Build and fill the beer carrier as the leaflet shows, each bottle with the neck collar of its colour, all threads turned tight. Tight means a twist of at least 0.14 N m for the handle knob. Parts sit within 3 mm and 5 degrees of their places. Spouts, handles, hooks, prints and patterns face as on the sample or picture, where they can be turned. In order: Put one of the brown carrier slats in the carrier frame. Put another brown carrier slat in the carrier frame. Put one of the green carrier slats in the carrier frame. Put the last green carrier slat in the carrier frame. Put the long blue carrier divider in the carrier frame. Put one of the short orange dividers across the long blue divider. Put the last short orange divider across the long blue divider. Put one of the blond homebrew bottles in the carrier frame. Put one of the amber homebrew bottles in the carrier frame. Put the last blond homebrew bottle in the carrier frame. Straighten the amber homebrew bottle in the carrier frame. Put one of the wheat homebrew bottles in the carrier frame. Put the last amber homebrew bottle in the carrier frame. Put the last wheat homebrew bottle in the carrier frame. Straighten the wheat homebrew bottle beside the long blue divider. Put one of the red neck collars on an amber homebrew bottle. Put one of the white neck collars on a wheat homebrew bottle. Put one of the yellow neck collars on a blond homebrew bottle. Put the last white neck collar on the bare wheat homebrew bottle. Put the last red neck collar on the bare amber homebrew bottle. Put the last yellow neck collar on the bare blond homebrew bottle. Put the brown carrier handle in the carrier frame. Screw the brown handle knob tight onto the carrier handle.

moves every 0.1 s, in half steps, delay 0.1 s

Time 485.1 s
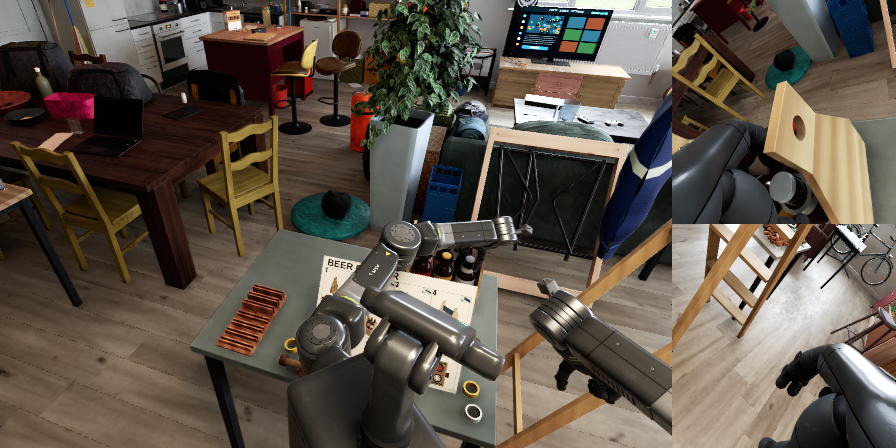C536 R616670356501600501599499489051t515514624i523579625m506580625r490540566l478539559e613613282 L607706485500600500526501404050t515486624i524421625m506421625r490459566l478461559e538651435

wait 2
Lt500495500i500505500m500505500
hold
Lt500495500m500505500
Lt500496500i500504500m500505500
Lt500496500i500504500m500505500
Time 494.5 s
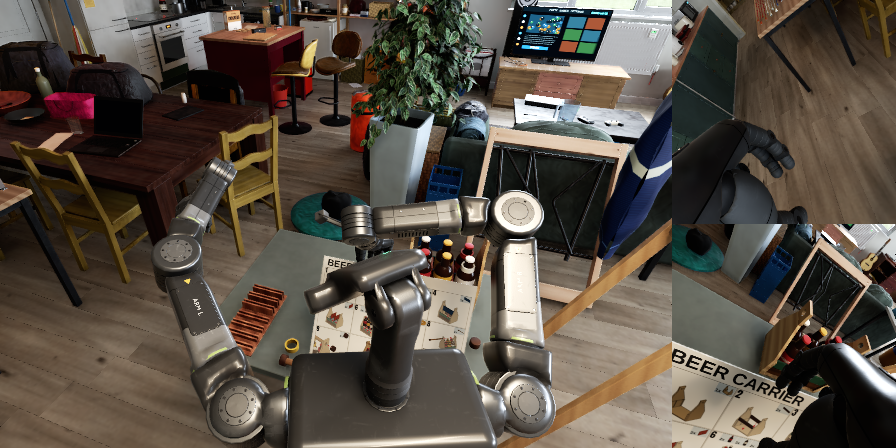C536 R521670441499600501550499587051t515514624i523579625m506580625r490540566l478539559e587612408 L399674483499600500599501486037t515479625i524427625m506428625r490460566l479461559e421637401

R455548489500474500500
R441562487500468500500
R432572484500464500500
R428576483500462500500e452536521
R430574484500460500500e453540519
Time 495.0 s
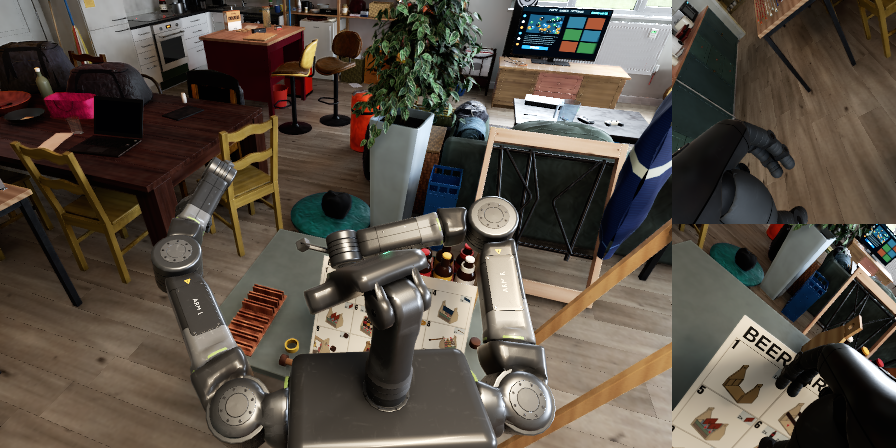C536 R507685438500600501525499597049t515515624i523579625m506579625r490540566l478539559e580619413 L399674483500600500599500486037t515479625i524427625m506428625r490460566l479461559e421637401

R430574484500460500500e453542517
R431576486500462502500e453546515
R431578488500460502500
R433580490500460502500e459574518
R436580493502462500500e469600522
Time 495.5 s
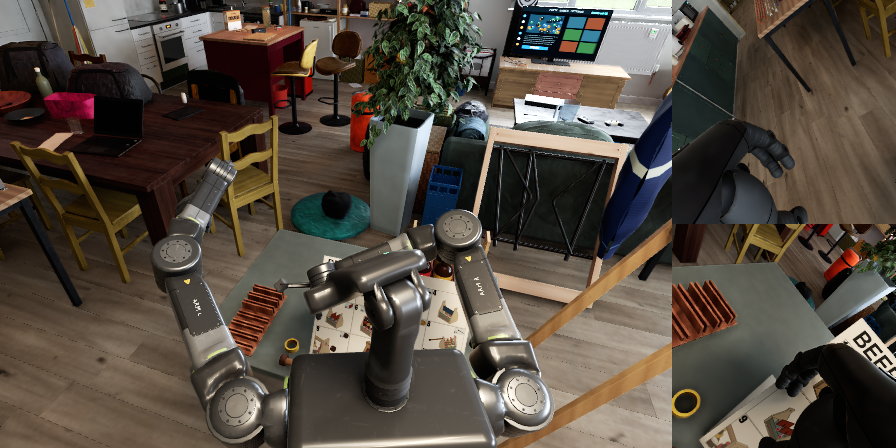C536 R488706435500600500489500599049t515515624i523579625m506579625r490540566l478539559e567630417 L399674483499600500599501486037t515479625i524427625m506428625r490460566l479461559e421637401

R438584497502462500500e479626519
R443588502500466502500e482632510
R451586505500472502500e484630498
R459590504500480500500e483626489
R473572504502488502500e488604484
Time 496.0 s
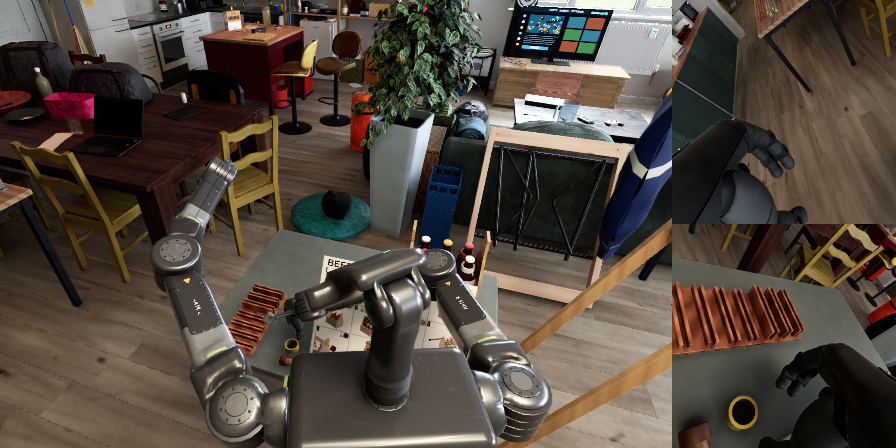C536 R472729435500600499459501591049t515515624i523579625m506579625r490540566l478539559e560660420 L399674483499600500599501486037t515479625i524427625m506428625r490460566l479461559e421637400

R488548502502496502500e496574485
R500522500e499540490
Re499516496
R502498500
hold
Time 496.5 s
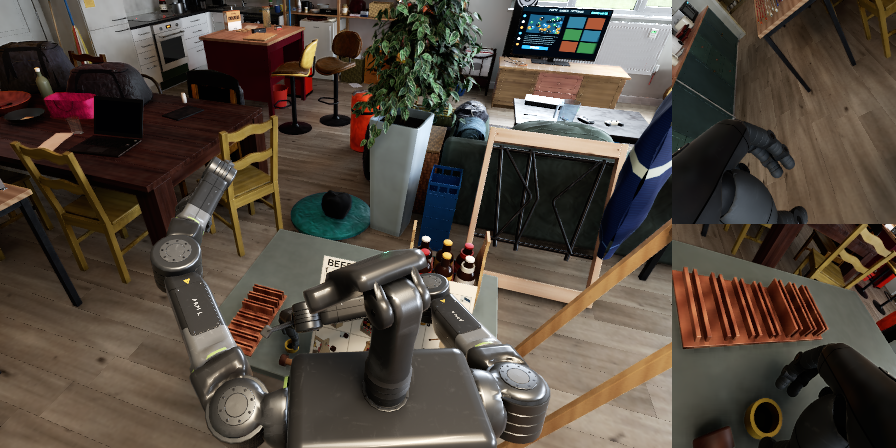C536 R469738435500600500456500590049t515515624i523579625m506579625r490540566l478539559e559677418 L399674483499600500599501486037t515479625i524427625m506428625r490460566l479461559e421637400

R502502498
R502516498e499522494
R502530500e500544488
R502536500e501554482
R502532500e501550482
R502518498e500530488
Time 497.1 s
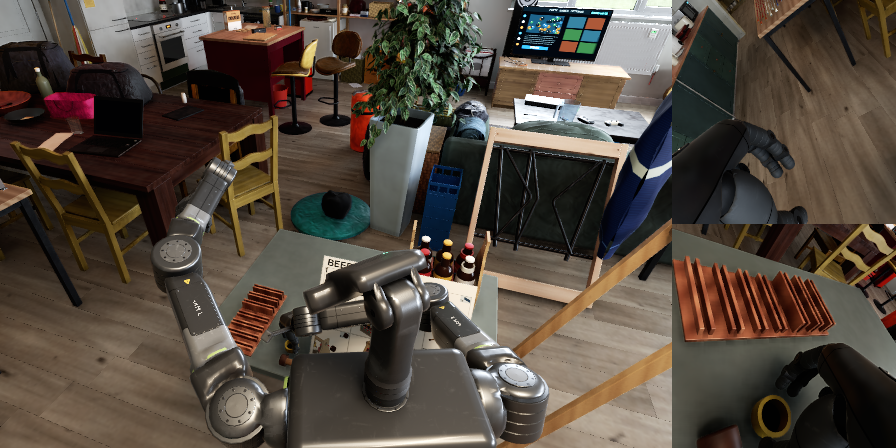C536 R469744436500600500457500590049t515515624i523579625m506579625r490540566l478539559e559684415 L399674483499600500599500486037t515479625i524427625m506428625r490460566l479461559e421637401

hold
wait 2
Rt500503500i500498500m500498500
Rt500505500i500495500m500496500
Rm500496500
Rt500504500i500496500m500496500
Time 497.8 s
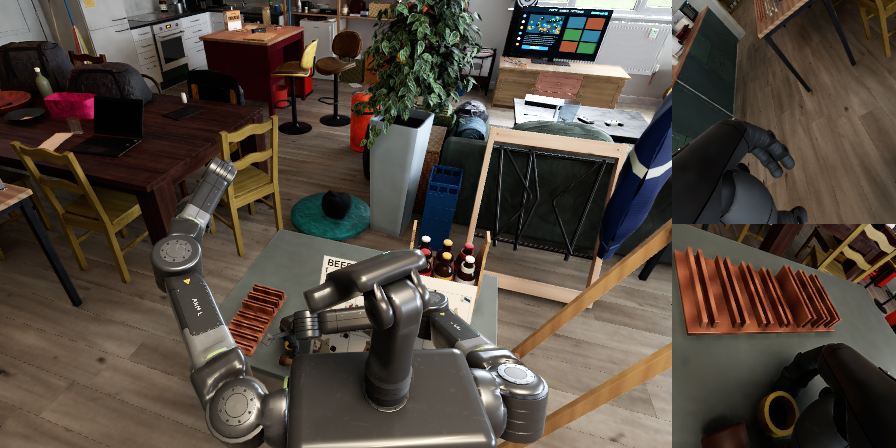C536 R469747436500600500456500590044t515517624i523576625m506576625r490540566l478539559e559688414 L399674483499600500599501486037t515479625i524427625m506428625r490460566l479461559e421637401

Rt500504500i500496500m500496500
Ri500496500m500496500
Rt500504500i500496500m500496500
Rt500499500i500501500m500496500
Rt500503500i500499500m501500500
Rt500509498i500497499m500498499r500500498l501501499
Rt501513498i500495499m500497499r500500497l501501497
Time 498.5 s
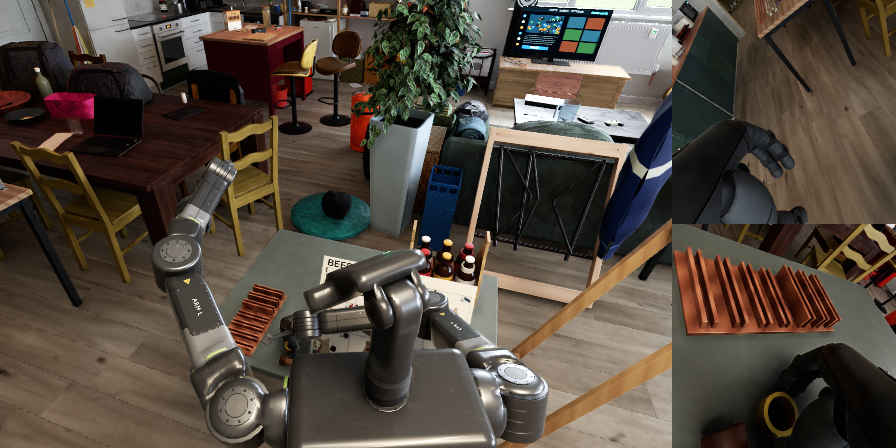C536 R469746436500600500457500590038t515519625i524572625m506571625r490540566l478539559e559688414 L399674483499600500599500486037t515479625i524427625m506428625r490460566l479461559e421637401

Rt501510498
Rt501509499m500495499r500500497l501500497
Rr500500497l500500498
R502496498l500500498
R502484498r500500497l500500498e500506498
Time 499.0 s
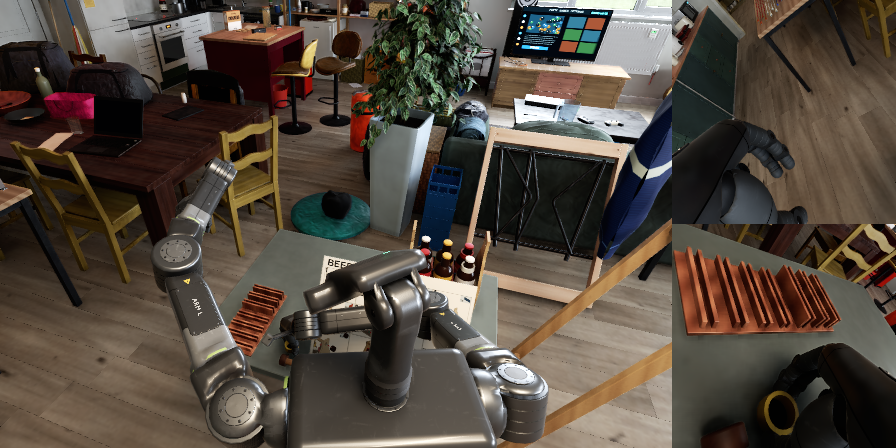C536 R469746436500600500457500590036t515521624i524572625m506571625r490540562l479540555e559688414 L399674483499600500599501486037t515479625i524427625m506428625r490460566l479461559e421637401

R502466498e502500500
R506442499i499495499r500501497l500501498e505482509
R512420498e510464516
R524406500500498500500e521456519
R536400499m500496499r500501498l500501498e531452521
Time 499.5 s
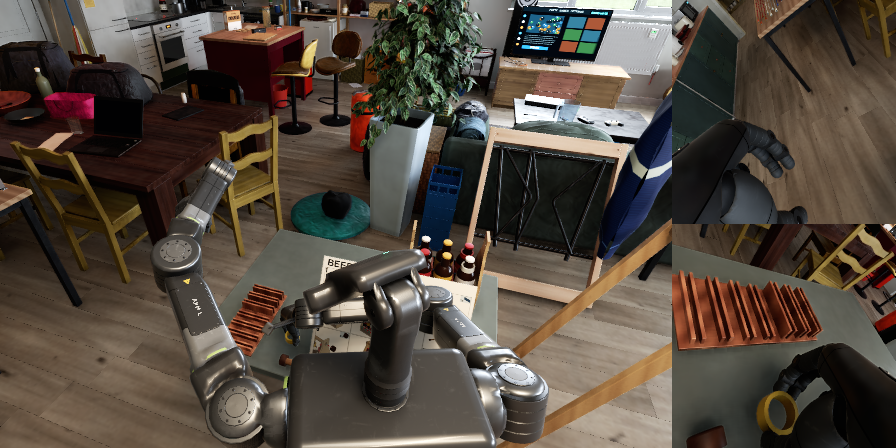C536 R470733436500600500456500590036t515521624i524571625m506571625r490541558l478541553e561685416 L399674483500600500599500486037t515479625i524427625m506428625r490460566l479461559e421637401

R550400501e542450520
R558404502500498498500t501511498i499494499m500495498
R564406503t501512497r499501499
R566412506t501513497i499493499m500494498
R567410510
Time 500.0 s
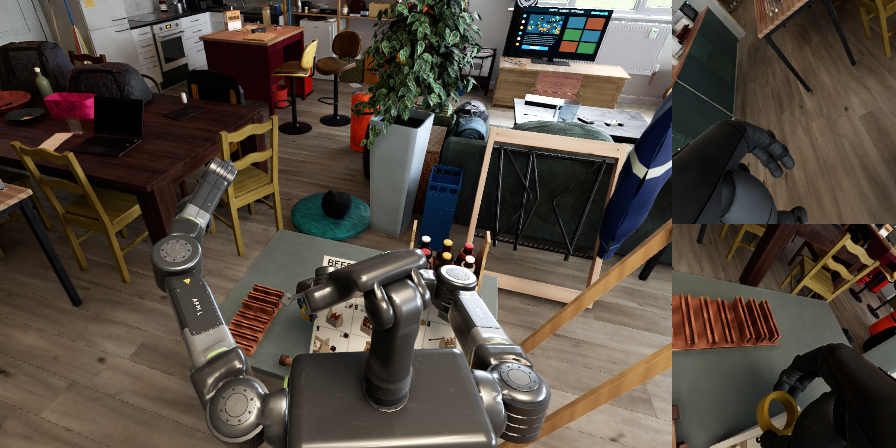C536 R483711436500600501455500589035t515521624i523571625m506571625r490542556l478541551e573672420 L399674483500600500599500486037t515479625i524427625m506428625r490460566l479461559e421637400

R569412512500498500500
R571416514e559454500
R576418519t501510498i500494499m500495499e565454495
R579424524t500509499i500495499m500496499
R583432528498498500500t500508499
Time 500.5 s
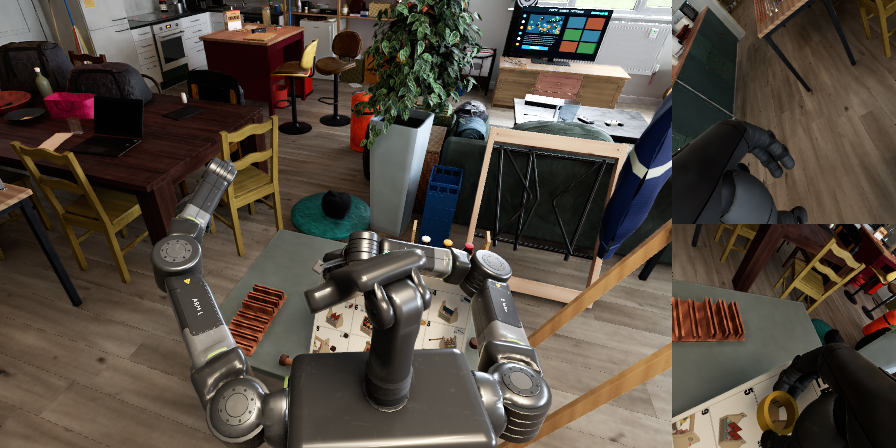C536 R503686441500600501454499589035t515521624i524571625m506571625r490542556l478541551e589661421 L399674483500600500599500486037t515479625i524427625m506428625r490460566l479461559e421637400

R588448535
R593456542i499496499
R594470546500498500500
R598482551
R597498553
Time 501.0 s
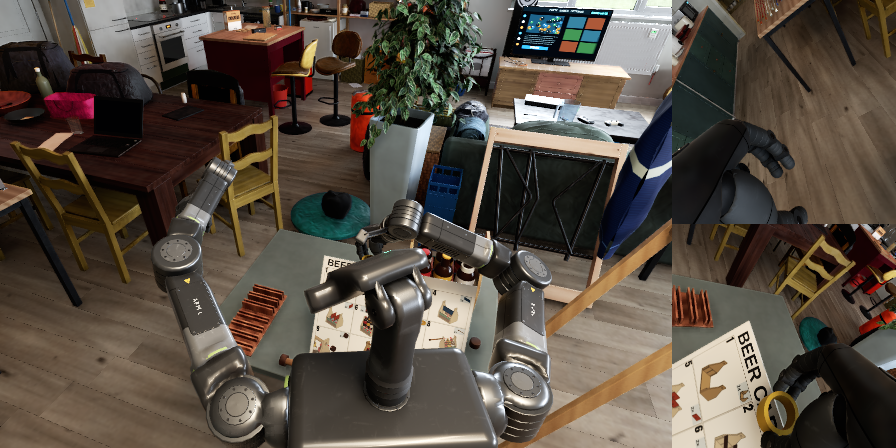C536 R526675452500600500452500588036t515520624i524571625m506571625r490542556l478541551e608657415 L399674483500600500599500486037t515479625i524427625m506428625r490460566l479461559e421637400

R597508553t501510499
R593518552500498500500
R591524554t501511498i499495499m500495499
R589530553t501510498m500496499
R589532551t501511498m500495499
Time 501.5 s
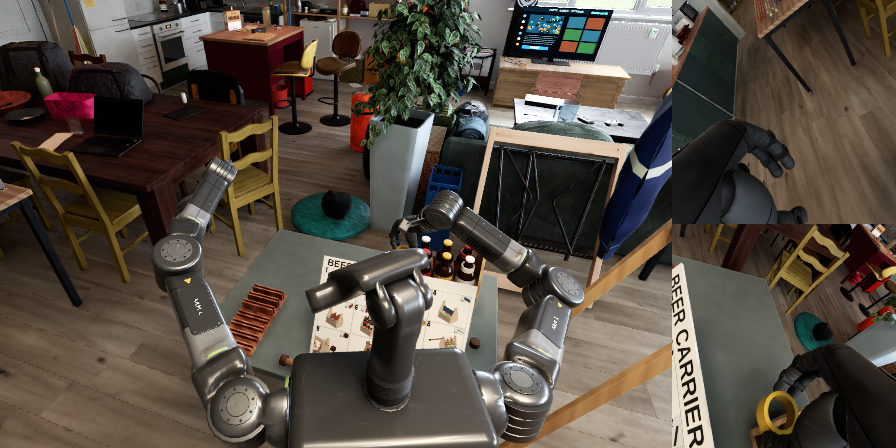C536 R551679466499600500451500587035t515521625i523571625m506571625r490542556l478541551e623661407 L399674483499600500599501486037t515479625i524427625m506428625r490460566l479461559e420637400

R589532551502498498500t501512497i500494499m500494498
R591532552t501513497i500493499
R589532551
R589532551500500500500
R582532546500498500500
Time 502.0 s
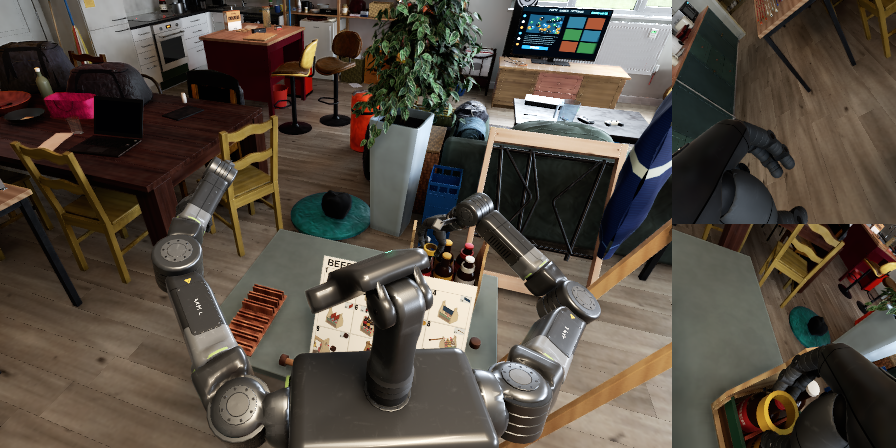C536 R575688480500600500451500587035t515521624i524571625m507571625r490542556l478541551e630666400 L400674483499600500599501486037t515479625i524427625m506428625r490460566l479461559e420637400

R575532543
R554530530
R534526517
R513514506
hold
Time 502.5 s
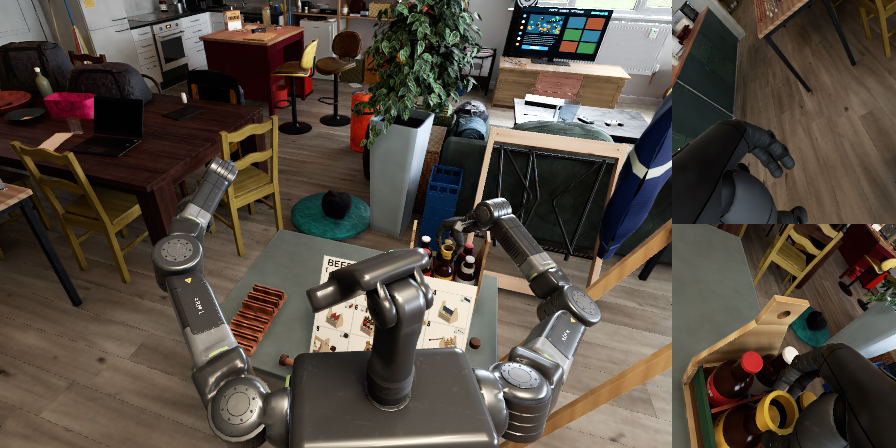C536 R590697489500600500450500586035t515521624i524571625m507571625r490542556l478541551e631669399 L400674483499600500599501486037t515479625i524427625m506428625r490460566l479461559e420637400

R498498498
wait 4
R496496497
hold
Rt502512498m499494498
hold
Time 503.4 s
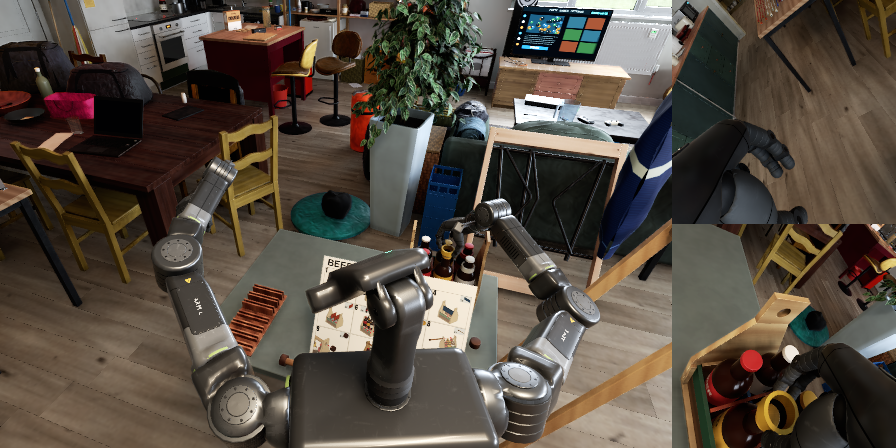C536 R589697489500600500450500586035t515521624i524571625m507571625r490542556l478541551e630669399 L400674483499600500599501486037t515479625i524427625m506428625r490460566l479461559e420637400

hold
R502506498499500504500
R504514499497500506500
R505520497
R500520498
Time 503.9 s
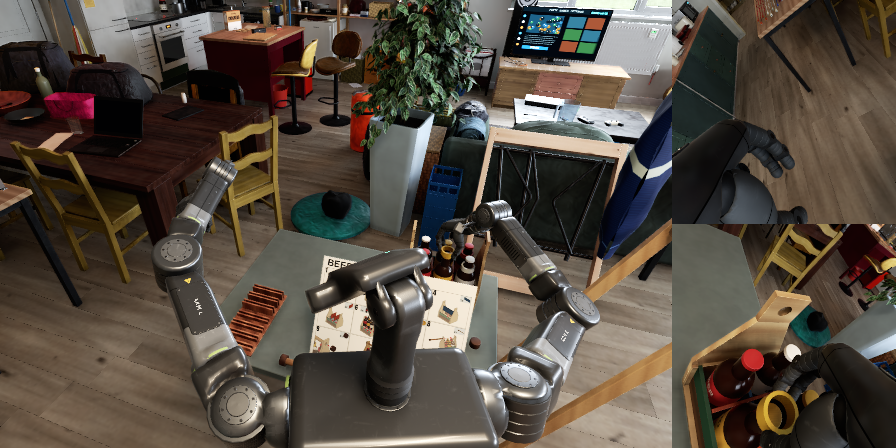C536 R590699489498600499450500586035t516521624i524571625m506571625r490542556l478541551e630670399 L400674483499600500599501486037t515479625i524427625m506428625r490460566l479461559e420637400

R498524498
R498530498
R500532498
R500530498
R500524498
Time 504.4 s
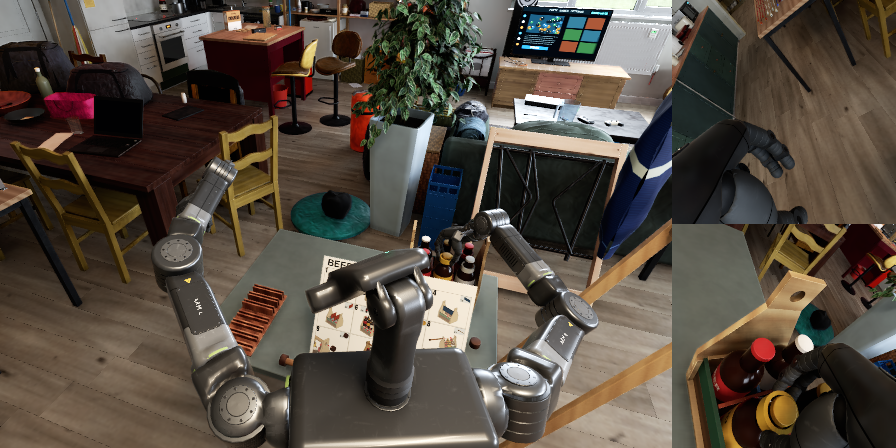C536 R590706489498600499450500586035t516521624i524571625m506571625r490542556l478541551e631673398 L400674483499600500599501486037t515479625i524427625m506428625r490460566l479461559e420637400

R500516498
R501508496t500513498
hold
hold
hold
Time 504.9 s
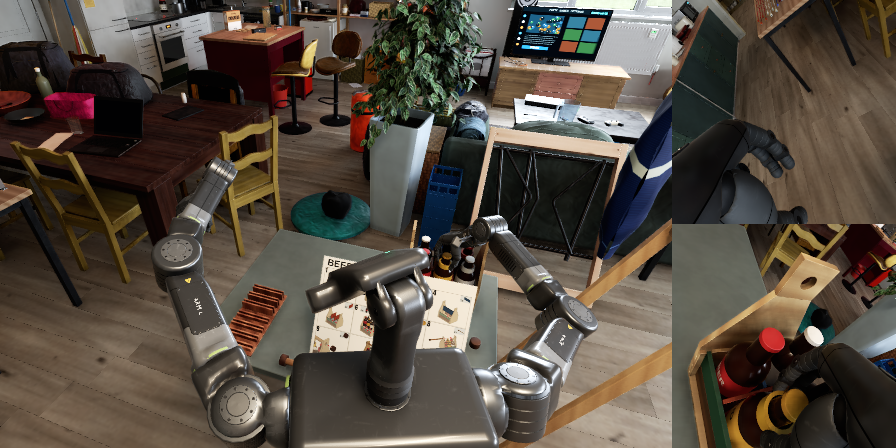C536 R590710489498600499450500586035t516521624i524571625m506571625r490542556l478541551e631675398 L400674483499600500599501486037t515479625i524427625m506428625r490460566l479461559e420637400

Rt500506499i499497499m500497499
Rt501500500i500500501m500499500
Rt500499500i500501500m500501500
Rt500499500i500502500m500502500
Rt500498500m500503500
Rt500497500i500503500m500503500
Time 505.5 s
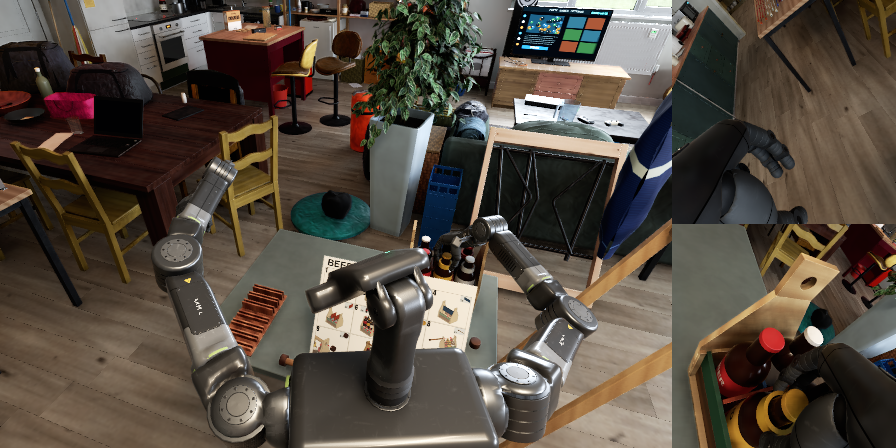C536 R590710489498600499450500586039t516519625i524573625m506573625r490542556l478541551e631675398 L400674483499600500599501486037t515479625i524427625m506428625r490460566l479461559e420637400

Rt499495500i500506500m500506500r500499502l500499503
Rr500498506
Rl501498506
Rr500499503
R498486498r500500502l500500503
R498466498m501500500r500500502l500500502e501482506
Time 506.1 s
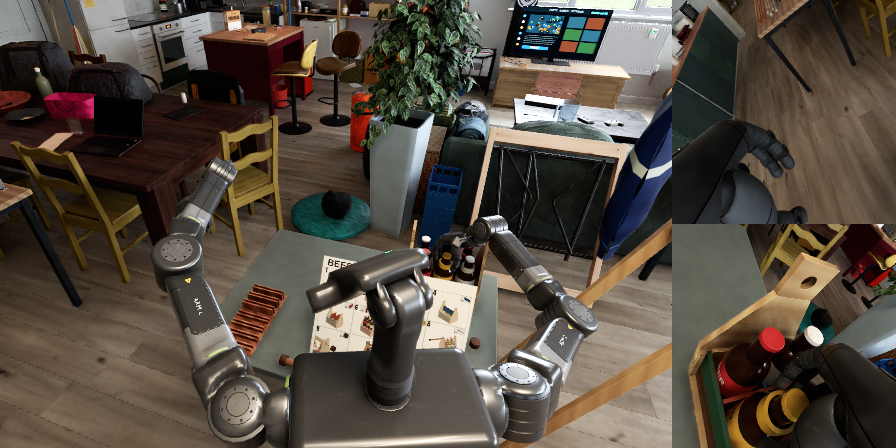C536 R590710489498600499450500587050t515514625i524579625m506579625r490540562l479539556e631675398 L400674483499600500599501486037t515479625i524427625m506428625r490460566l479461559e420637400

R499440492502498500500e505472505
R501420480500496500500r500500502l501500502e508468501
R498418457500486500500r500500502
R498434429500474500500l501500501
R499452409500464500500
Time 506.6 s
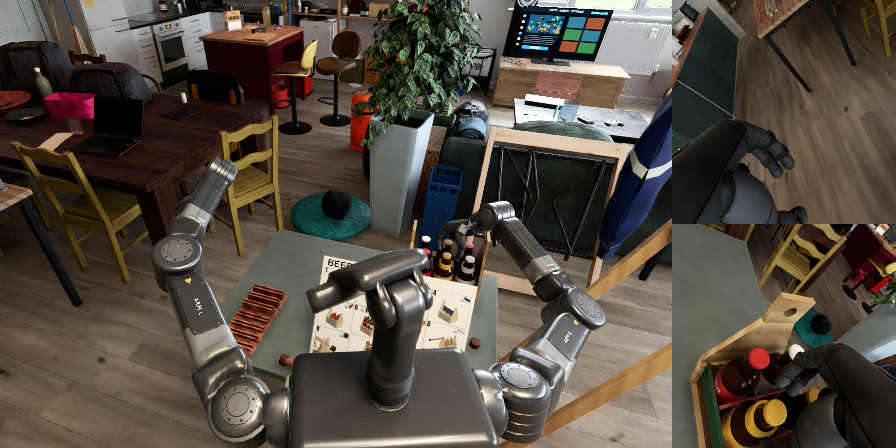C536 R589695485498600499446500584050t515514625i524579625m507579625r490540565l479540559e633669397 L400674483499600500599501486037t515479625i524427625m506428625r490460566l479461559e420637400

R498456401500460500500r500500501
R496458404500460500500
R495456408500460500500
R495454410500460500500
R496456415498460500500e520482473
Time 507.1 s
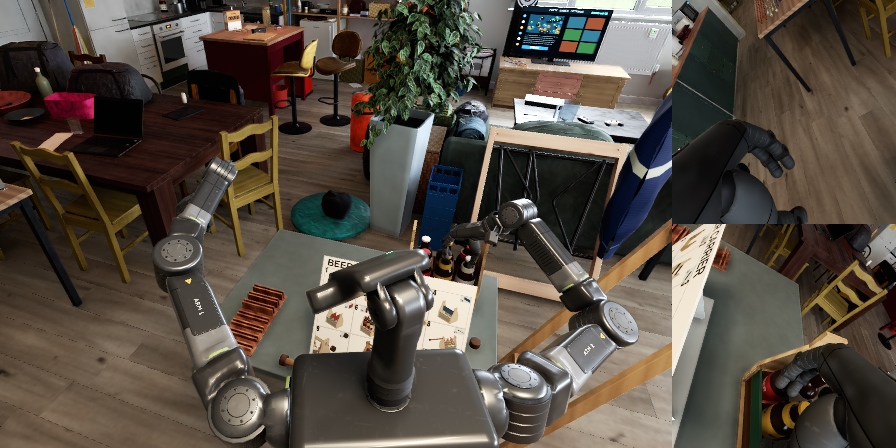C536 R589683461499600500421499561050t515514625i524579625m507579625r490540566l479539559e643666386 L400674483499600500599501486037t515479625i524427625m506428625r490460566l479461559e421637400

R496464417498460500500
R498470417500460502500
R498486419500460502500
R499502423498460500500
R499518427498460500500
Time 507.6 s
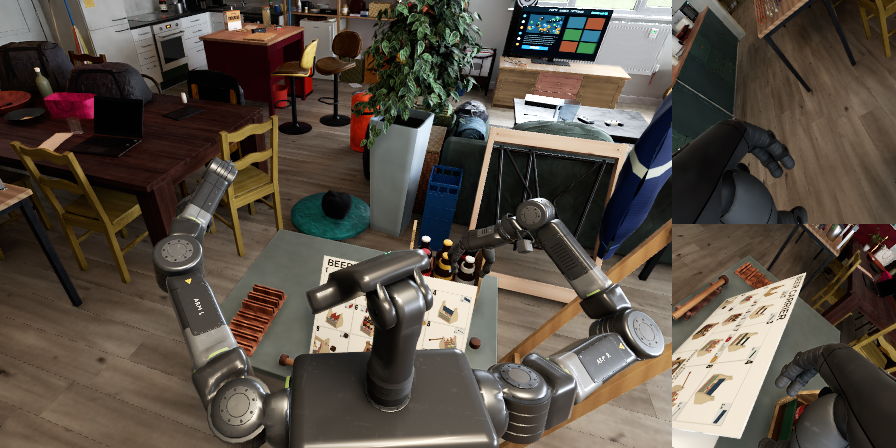C536 R588675439499600500404499529050t515514625i524579625m507579625r490540566l479539559e648663377 L400674483499600500599501486037t515479625i524427625m506428625r490460566l479461559e421637401

R500532429500460500500
R502546432500460500500
R503554436500460500500
R503562438500460500500
R503566440500460500500
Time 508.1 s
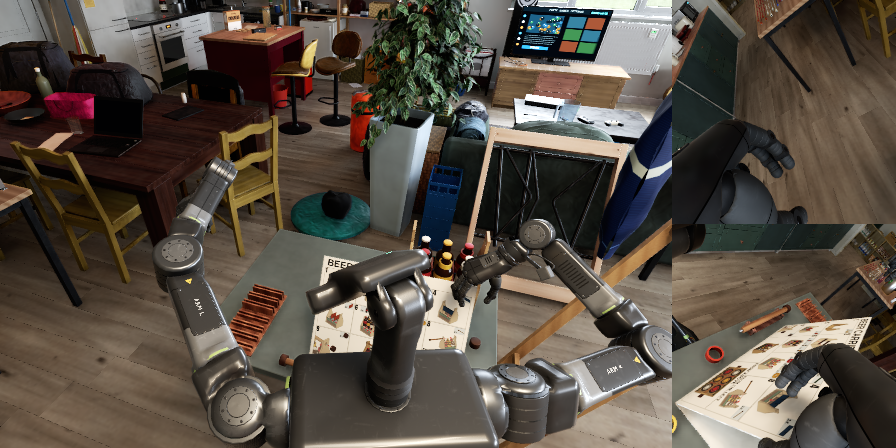C536 R588685421499600500400499493050t515514625i524579625m507579625r490540566l479539559e652664367 L400674483499600500599501486037t515479625i524427625m506428625r490460566l479461559e421637401

R501576437500462500500
R503584436500464500500
R504586434500472500500
R504588432500480500500
R504588428500488500500
